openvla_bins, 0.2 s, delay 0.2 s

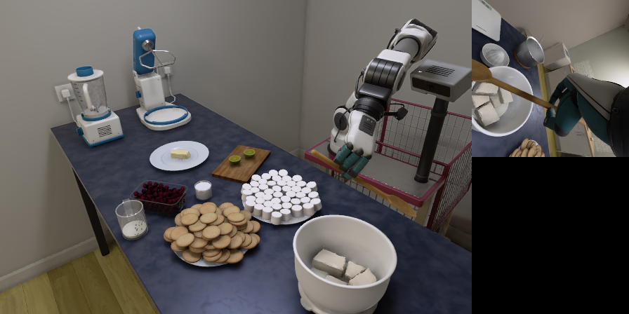R 230 38 765, -44 76 48, -17 46 -87, 0, tips 17 35 105, 20 55 108, 6 45 63, -10 43 56. Camera 739, -5 -86 -51

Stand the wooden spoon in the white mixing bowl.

96 147 130 130 125 140 0 128 128 128 128 128 128 128 128 128 128 128 128
